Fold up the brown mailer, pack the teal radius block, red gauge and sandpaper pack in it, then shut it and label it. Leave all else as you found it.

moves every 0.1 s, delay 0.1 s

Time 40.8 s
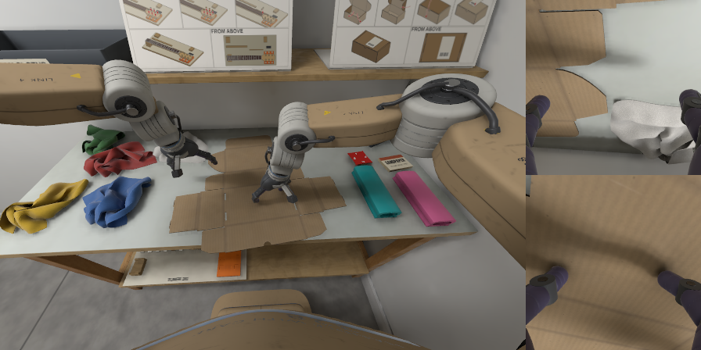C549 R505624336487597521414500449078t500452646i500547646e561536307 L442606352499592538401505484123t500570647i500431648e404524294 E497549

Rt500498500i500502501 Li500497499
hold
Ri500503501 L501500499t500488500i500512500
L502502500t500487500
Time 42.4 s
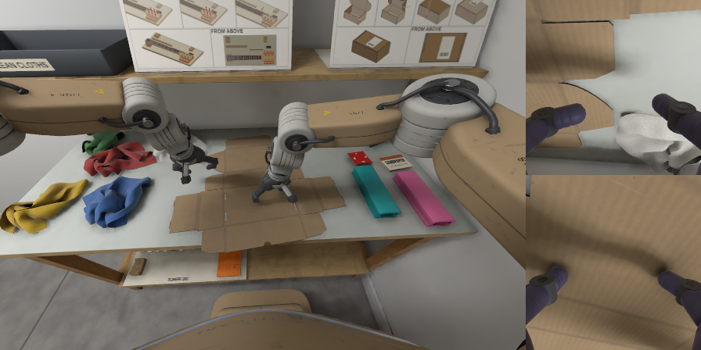C549 R505624336487597521414500449078t500452646i500547646e561536307 L446613352499592538401505484053t500540640i500470630e407528296 E497549

L504504499t500491495i500502499
Ri500506501 L504505500t500497503i500510497
Rt500496501 L503505500t500504502i500500501
L503504499t500501496i500498501
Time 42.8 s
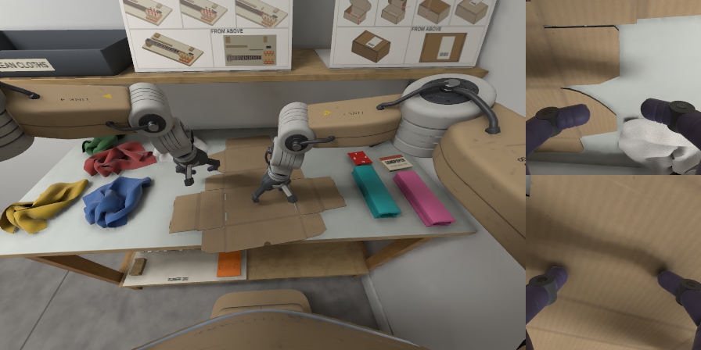C549 R504624336487597521414500449078t500452646i500547646e561536307 L447616353499592538401505484038t500531635i500476629e408530297 E497549

L503504499t500498495
L503505499t500496497
Ri500507500 L504505499t500499500i500503499
Rt500495500 L504504500t500499500i500499500
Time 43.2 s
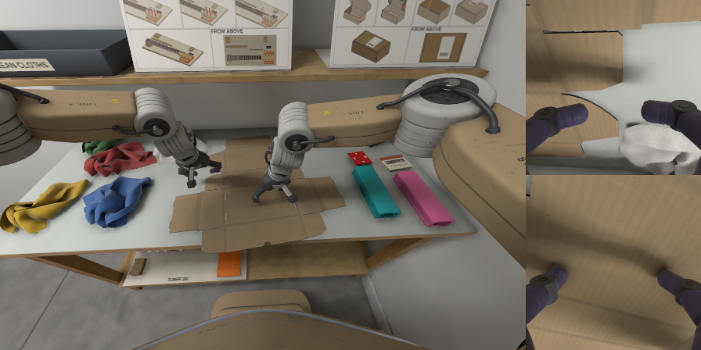C549 R505624336487597521414500449078t500452646i500547647e561536307 L448618353499592538401505484040t500529630i500473630e409531297 E497549

L504504500i500499500
L503504499
L503505499
Ri500508500 L503505500
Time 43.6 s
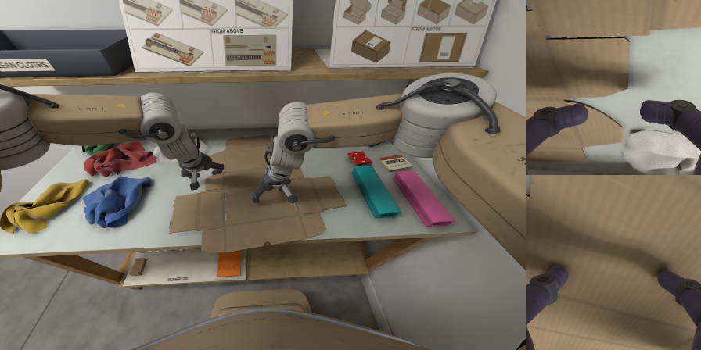C549 R505624336487597521414500449078t500452646i500547647e561536307 L449620353499592538401505484040t500529630i500472630e410533298 E497549

L503503499
Rt500494500
L501499499
Rt500494499
hold
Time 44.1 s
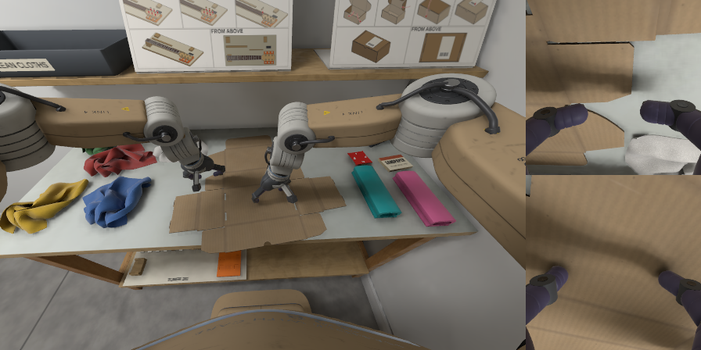C549 R504624336487597521414500449079t500452646i500548647e561536307 L450622353499592538401505484040t500529630i500472630e411534298 E497549

hold
R501507498t500497500 L501508499
R501508498t500493501i500511500 L501516499
Ri500512500 L501518499
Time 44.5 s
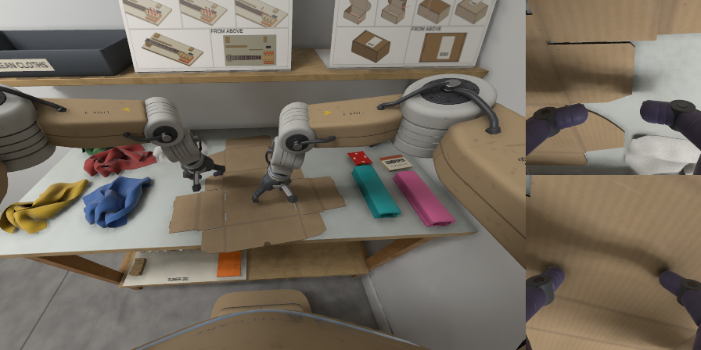C549 R504624336487597521414499449082t500449645i500548646e561536307 L450623353499592538401505484040t500529630i500472630e411535298 E497549

Rt500493501i500513500 L502513500
L506507501
R503509499i500510499 L511501501500500499500
Rt500493499 L510499500501500492500
